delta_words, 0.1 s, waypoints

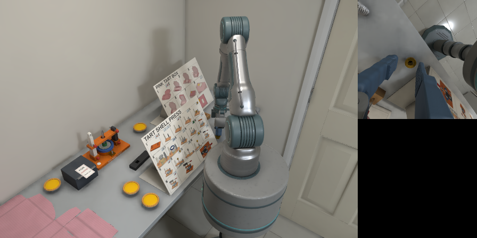R 209 1070 1296, -1 99 -14, -4 -14 -99, 46. Base. Camera 1119, 0 60 80, 100 0 0

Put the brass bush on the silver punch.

R right 1 down 23 tipaway 0 B500500500
